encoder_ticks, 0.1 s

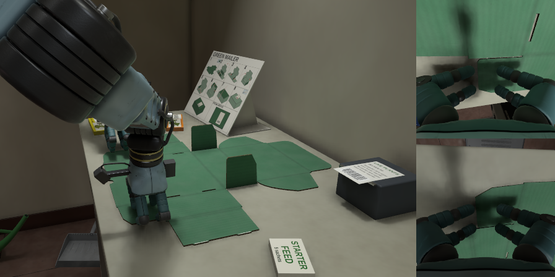R joints 51 60 -96 121 55 -59 -23, 309 -172 1, 0 17 -99, -1 99 17, 30, tips 19 -23 109, 19 23 109, -19 23 109, -19 -23 109. L joints 51 65 -96 122 -125 57 -24, 305 194 2, 0 -17 -99, 1 -99 17, 30, tips 19 23 109, 19 -23 109, -19 -23 109, -19 23 109. Torso joints 744. Base. Camera 193 -816 391, 33 88 -33, 94 -35 1
2630,2736,954,3428,2669,1378,1790,30,19,-23,109,19,23,109,-19,23,109,-19,-23,109,2626,2786,952,3441,626,2696,1774,30,19,23,109,19,-23,109,-19,-23,109,-19,23,109,744,0,0,2048

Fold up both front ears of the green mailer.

2624,2711,951,3414,2656,1377,1806,30,19,-23,109,19,23,109,-19,23,109,-19,-24,110,2617,2761,951,3431,609,2698,1793,30,19,22,109,19,-24,109,-19,-24,110,-19,23,109,744,0,0,2048
